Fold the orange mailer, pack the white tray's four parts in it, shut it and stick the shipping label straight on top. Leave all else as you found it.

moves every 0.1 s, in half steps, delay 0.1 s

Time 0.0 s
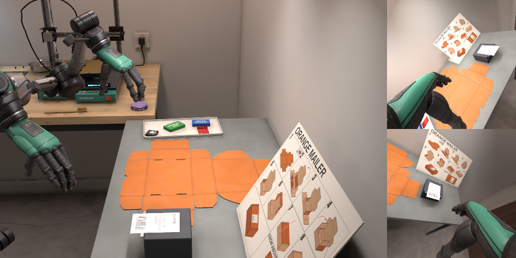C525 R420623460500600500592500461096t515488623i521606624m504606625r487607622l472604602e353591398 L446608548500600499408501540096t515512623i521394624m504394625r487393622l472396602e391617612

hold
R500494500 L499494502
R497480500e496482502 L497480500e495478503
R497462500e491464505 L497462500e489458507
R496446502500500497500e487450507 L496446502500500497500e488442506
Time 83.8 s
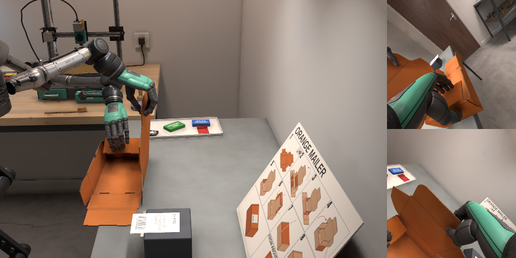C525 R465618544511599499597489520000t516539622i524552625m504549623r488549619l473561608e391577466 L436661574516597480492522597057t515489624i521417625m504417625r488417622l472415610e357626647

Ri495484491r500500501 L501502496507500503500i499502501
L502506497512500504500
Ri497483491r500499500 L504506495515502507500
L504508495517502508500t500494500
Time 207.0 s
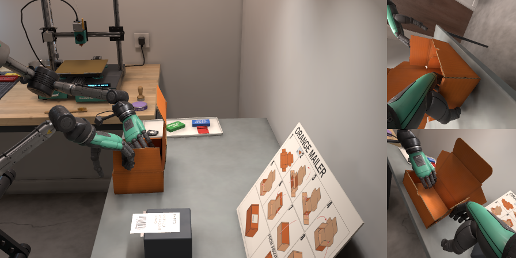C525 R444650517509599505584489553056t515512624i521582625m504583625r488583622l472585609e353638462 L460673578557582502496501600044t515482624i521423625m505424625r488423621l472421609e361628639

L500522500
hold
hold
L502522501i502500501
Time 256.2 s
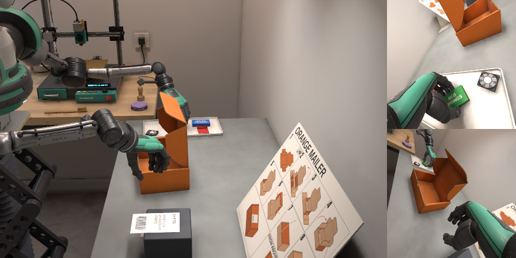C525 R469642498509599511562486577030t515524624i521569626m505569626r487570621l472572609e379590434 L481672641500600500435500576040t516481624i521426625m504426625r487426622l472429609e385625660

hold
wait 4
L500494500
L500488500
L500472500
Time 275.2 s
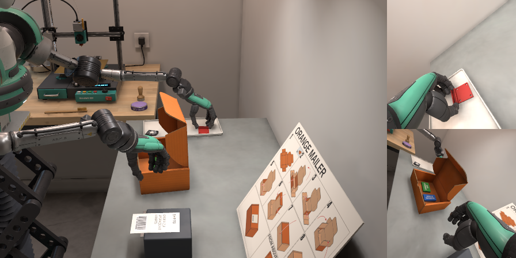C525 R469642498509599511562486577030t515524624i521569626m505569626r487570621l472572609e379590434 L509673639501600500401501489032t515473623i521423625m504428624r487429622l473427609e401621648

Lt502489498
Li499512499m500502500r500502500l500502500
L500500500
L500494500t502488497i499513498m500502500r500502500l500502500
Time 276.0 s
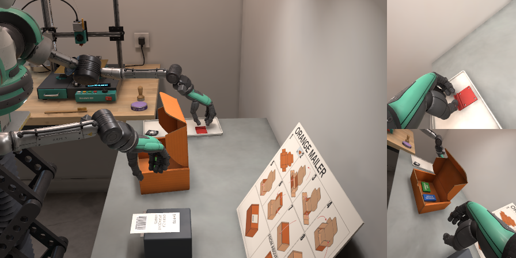C525 R470642498509599511562486577030t515524624i521569626m505569626r487570621l472572609e379590434 L509667639500600500401500489013t517462621i520436624m504432624r487433622l473431609e401619650

Lt498513503i501496501m500500501
L500498500i501495502l500499500
hold
hold
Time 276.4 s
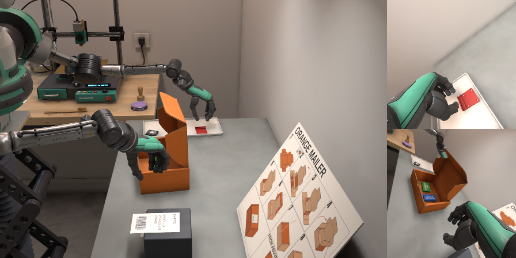C525 R470642498509599511562486577030t515524624i521569626m505569626r487570621l472572609e379590434 L509665639500600500401500489026t515473624i521432626m504432625r487431622l473429609e401619650

hold
L502500501
hold
hold
hold
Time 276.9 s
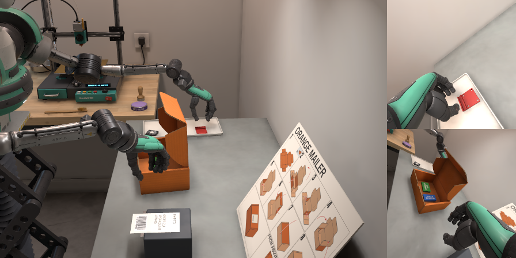C525 R470642498509599511562486577030t515524624i521569626m505569626r487570621l472572609e379590434 L509665639500600500401500489028t515474624i521432626m504432625r487431622l473429609e401619650

hold
hold
L499498502
L498498503
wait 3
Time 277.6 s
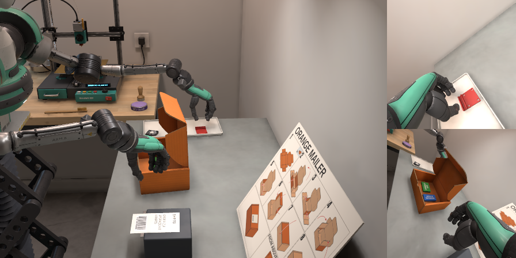C525 R469642498509599511562486577030t515524624i521569626m505569626r487570621l472572609e379590434 L509665639500600500401500489028t515474624i521432626m504432625r487431622l473429609e401619650

L497502498500500497500t500506500i500494499m500494500r500494500l500494500
L493506497502500494500t500512500i500489499m500488500r500489500l500490500
L487510497501498493500t500513500i500488500m500488500r500488500l500488500
L487512497501498493500
L493516499
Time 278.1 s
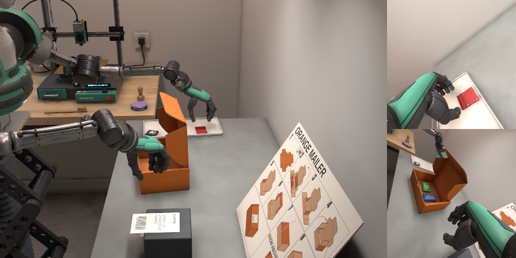C525 R470642498509599511562486577030t515524624i521569626m505569626r487570621l472572609e379590434 L508666639503600501401503488048t515485624i521422625m504421625r487421622l473419609e399620652

L498522499
L500524500
L500524500
L499524502
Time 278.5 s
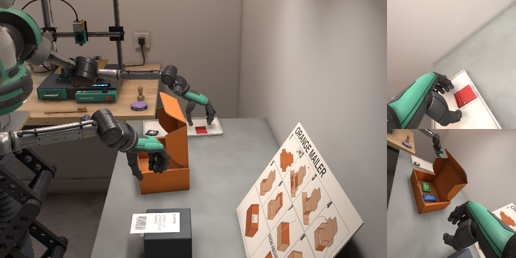C525 R470642498509599511562486577030t515524624i521569626m505569626r487570621l472572609e379590434 L507670638505600501401505488055t515489624i521419625m504418625r487418622l473416609e397622651

L500522500
L500514500
Lt500499501
hold
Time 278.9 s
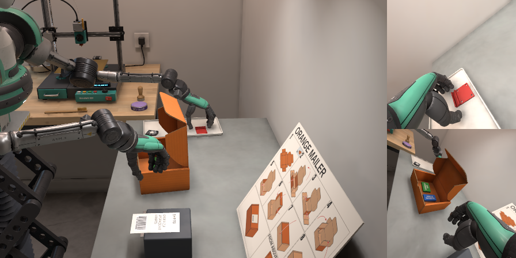C525 R469642498509599511562486577030t515524624i521569626m505569626r487570621l472572609e379590434 L507673638505600501401505488055t515489624i521419625m504418625r487418622l473416609e397623651

hold
L499508502499500502500t501496500i500503500m500503500r500503500l500503500
L499506502500500503500t501491500i500508500m500508500r500509500l500508500
Lt500488500i500512500m500512500r500512500l500512500
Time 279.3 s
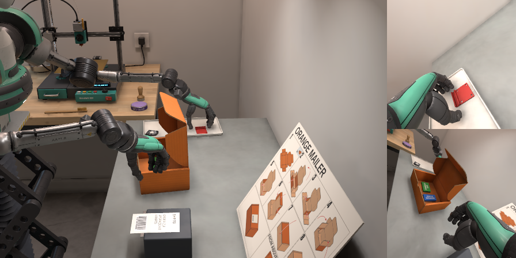C525 R469642498509599511562486577030t515524624i521569626m505569626r487570621l472572609e379591434 L507673638504600500401504488052t515488624i521420625m504420625r487419622l473418609e398623651

Lt500488500i500505500m500507500r500505500l500505500
Lt500494500i500505500m500505500r500505500l500505500
Lt501499500i500503500m501500500r500506500l500505500
L502504501500500500500t501494499i499506499m500501500
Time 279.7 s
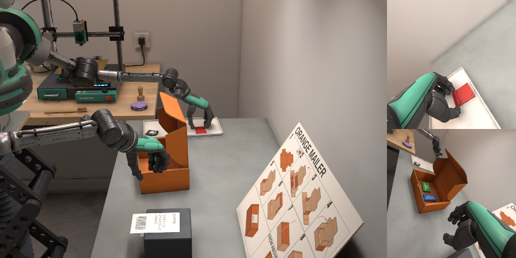C525 R469642498509599511562486577030t515524624i521569626m505569626r487570621l472572609e379590434 L507673638503600501401503488037t515481625i521428626m504430625r487428622l473426609e398622650

Lt501487497i499508498m500502499l500503500
L500504500t501485497i499508498m500503499
Lt501484497i500511498m500505499r500502500l500502500
Lt502486497r500503500l500503500
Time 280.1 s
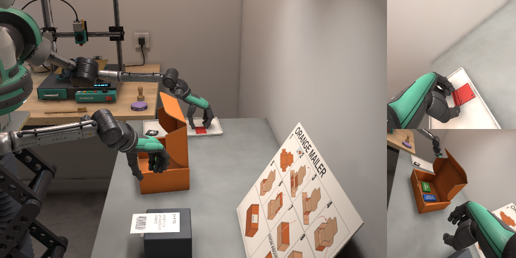C525 R469642498509599511562486577030t515524624i521569626m505569626r487570621l472572609e379590434 L507673638503600501401503488033t514478624i521429625m504432624r487434622l472432609e398622650

Li500513497l500503500
hold
hold
L500498500i499512498
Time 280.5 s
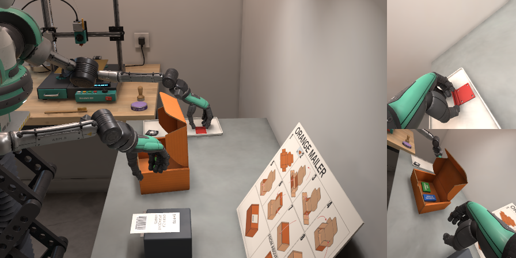C525 R469642498509599511562486577030t515524624i521569626m505569626r487570621l472572609e379590434 L507673639504600501401504488030t514478624i522429626m504436624r487437622l472435609e398622650

L500492500
L500482500t502488498i499511498
L500474500t502490498
L499464502t502491498i499511497m500499500
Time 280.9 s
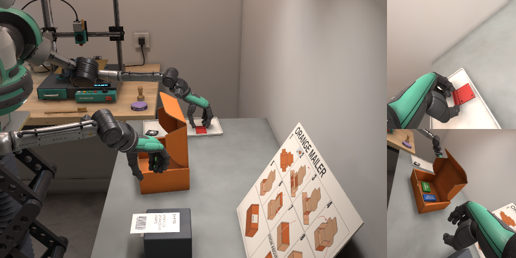C525 R470642498509599511562486577030t515524624i521569626m505569626r487570621l472572609e379590434 L507671639503600501401504488030t514477624i521428626m504436624r487437622l472435609e398622651

L499458502t502493499i499510498
L500468500
Lt502490498i500511497
Lt502488498
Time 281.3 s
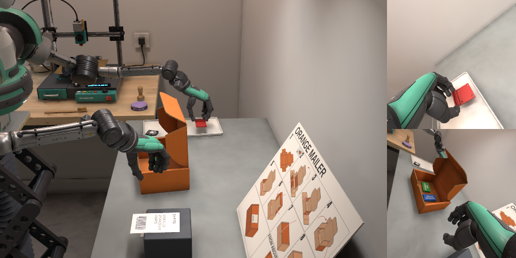C525 R469642498509599511562486577030t515524624i521569626m505569626r487570621l472572609e379590434 L507664639504600501401504488032t515479624i521429626m504435624r487437622l472435609e398621652

hold
L498492499t502486497i499512497m500501500
L495452496t502485497
L487410490
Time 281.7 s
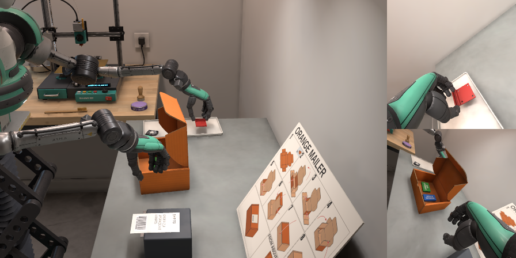C525 R470642498509599511562486577030t515524624i521569626m505569626r487570621l472572609e379590434 L507663638503600501401503488031t515478624i522429625m504435624r487437622l472435609e398620653

L460406470
L429434448t502487498i499511498
L407464434e456510536
L401478429
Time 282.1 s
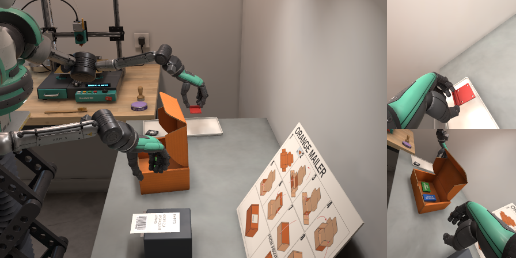C525 R470642498509599511562486577030t515524624i521569626m505569626r487570621l472572609e379590434 L500648633504600501401504488031t515478624i521429626m504436624r487437622l472435609e395619657

L398486426499502502500t502491498i500511498m500499500
L400490423t502493499i500510498
L402494421t502494499i500509498
L403498420500502503500
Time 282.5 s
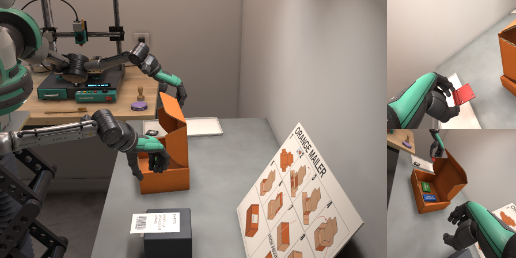C525 R469642498509599511562486577030t515524624i521569626m505569626r487570621l472572609e379591434 L479644618505600501401505489031t515478624i522429626m504435624r487437622l472435609e386622662

L404500418t501493499
L407504415t501491498i499510498
L418506407t501490498
L437508396
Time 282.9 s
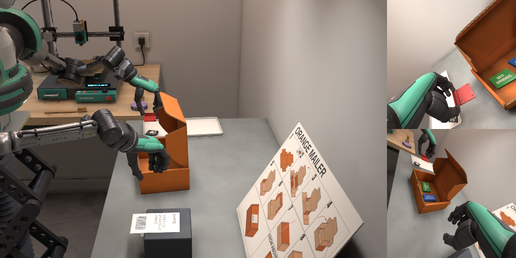C525 R469642498509599511562486577030t515524624i521569626m505569626r487570621l472572609e379591434 L458644599504600501401504489032t515479624i521429626m504435624r487437622l472435609e383628659

L470506387t502489498i499511498
L502506379e561520408
L526508380500502500500e566508402
L540514392i500510497e556500407
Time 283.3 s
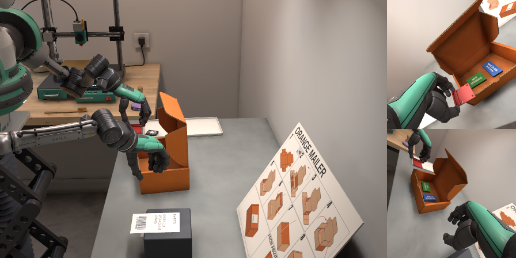C525 R469642498509599511562486577030t515524624i521569626m505569626r487570621l472572609e379590434 L453645576503600501401503490032t515479624i521429626m504435624r487437622l472435609e394632641

L563530430t501490498
L581546472i500509498
L577564503t501489498i499511498
L557574512t502487497m500501500
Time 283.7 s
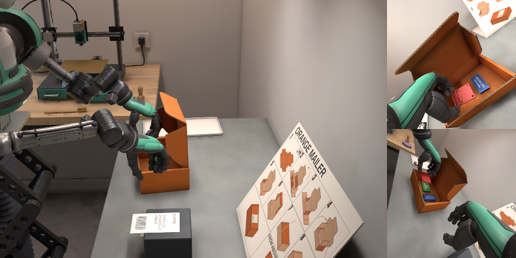C525 R469642498509599511562486577030t515524624i521569626m505569626r487570621l472572609e379591434 L467652564503600501401503490032t515479624i522429626m504435624r487437622l472435609e399632631

L534572512t502487498i499512497
L518562509t502488498i499511497
L509550507t502489498
L505542507t502490498i500510498m500499500
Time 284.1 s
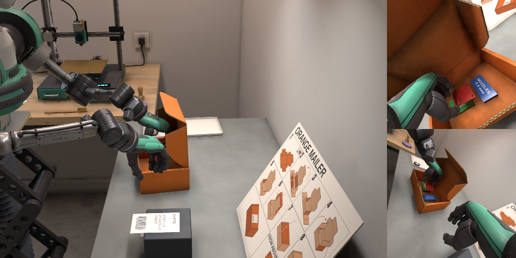C525 R470642498509599511562486577030t515524624i521569626m505569626r487570621l472572609e379591434 L473664565503600501401503490031t515478624i521429626m504435624r487437622l472435609e398633631

L502526504t502491498
hold
Li499510498
Lt502488498i499512497m500501500
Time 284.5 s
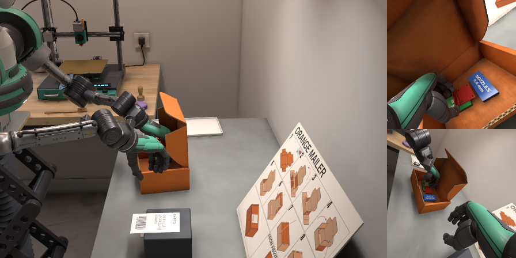C525 R469642498509599511562486577030t515524624i521569626m505569626r487570621l472572609e379591434 L474670566504600500401504490032t515479624i522429626m504435624r487437622l472435609e396635632

Lt502490499i499509498
Lt501497500i500503500m500501500
Lt500501500i500499500m500499500r500499500l500499500
Lt500502500i500499500m500497500r500498500l500498500
Lt500502500i500499500m500496500r500497500l500497500
